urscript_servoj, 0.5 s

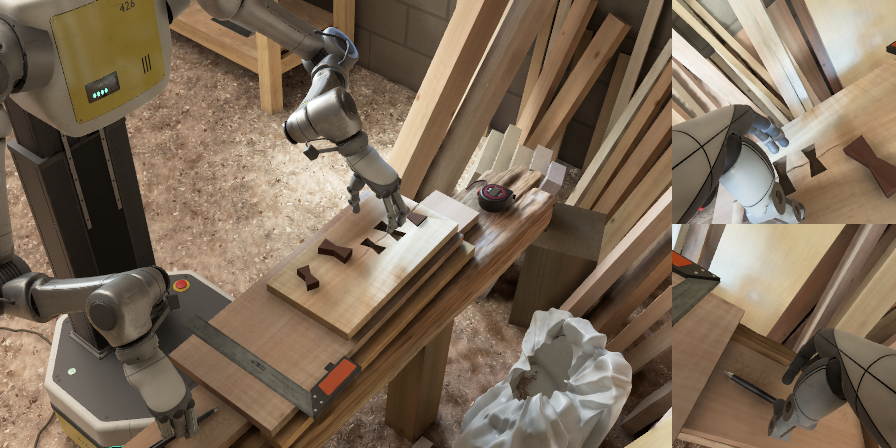R joints 7 20 -13 113 2 -83 33, 570 -325 805, 0 0 -100, 97 -24 0, 11, tips 17 32 122, 18 70 124, 7 47 80, -11 43 71. L joints 23 46 -45 126 15 -85 67, 559 228 867, 1 -1 -100, -100 -8 0, 72, tips 11 -7 134, 26 -95 136, 7 -95 135, -11 -43 71. Torso joints 753. Base. Camera 1196 -716 1893, -45 58 -68, 79 62 1
servoj([0.1179, 0.3539, -0.2195, 1.9702, 0.0323, -1.4403, 0.5829]) # right
rq_move(229) # right
set_thumb([0.017, 0.032, 0.122]) # right
set_index([0.018, 0.070, 0.124]) # right
set_middle([0.007, 0.047, 0.080]) # right
set_ring([-0.011, 0.043, 0.071]) # right
servoj([0.4000, 0.8098, -0.7922, 2.1975, 0.2616, -1.4921, 1.1683]) # left
rq_move(78) # left
set_thumb([0.011, -0.007, 0.134]) # left
set_index([0.026, -0.095, 0.136]) # left
set_middle([0.007, -0.095, 0.135]) # left
set_ring([-0.011, -0.043, 0.071]) # left
set_torso([0.753])
set_base([0.000, 0.000, 0.0000])

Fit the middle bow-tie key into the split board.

servoj([0.1171, 0.3535, -0.2198, 1.9700, 0.0321, -1.4389, 0.5830]) # right
rq_move(230) # right
set_thumb([0.016, 0.032, 0.121]) # right
set_ring([-0.010, 0.044, 0.071]) # right
servoj([0.4699, 0.5862, -0.9224, 2.1885, 0.1166, -1.7359, 1.2941]) # left
rq_move(77) # left
set_middle([0.007, -0.096, 0.135]) # left
set_base([0.000, 0.000, -0.0004])
